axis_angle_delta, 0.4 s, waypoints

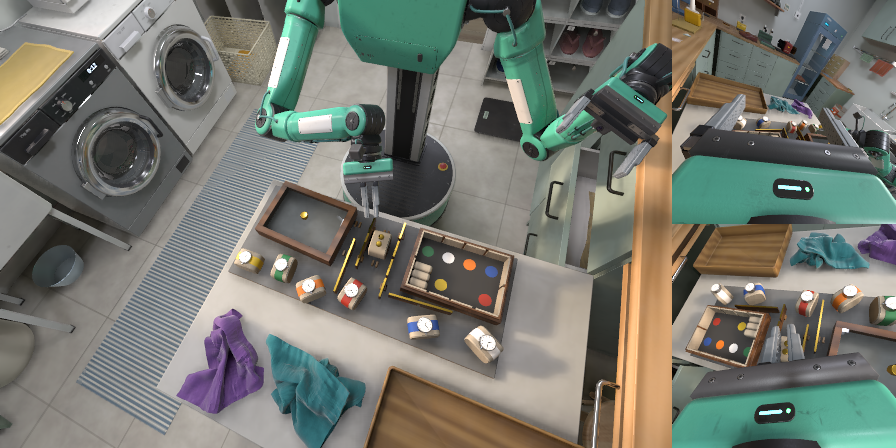R 609 103 201, 71 33 -62, 37 -93 -6, 10. L 463 455 396, 93 -35 -7, -32 -91 27, 110. Camera 945 239 884, -36 -27 -89, -39 91 -12

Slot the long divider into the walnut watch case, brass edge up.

right position: 0.7 7.0 -10.8; rotation: -0.25 0.50 -0.83 25.7
left position: 0.0 0.0 0.0; rotation: 0.15 -0.91 -0.39 0.1
